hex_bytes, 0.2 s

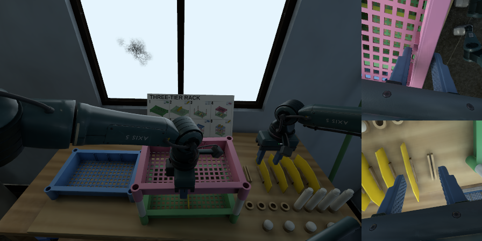R 309 486 412, -1 100 0, -100 -1 3, 50. L 7 453 283, -1 100 2, 2 2 -100, 30. Base. Head -22 37. Camera 665, 0 60 80, 100 0 0

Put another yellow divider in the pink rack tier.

8008008008008008008C97F67FA7077F57FF7FFB9B800800800800800
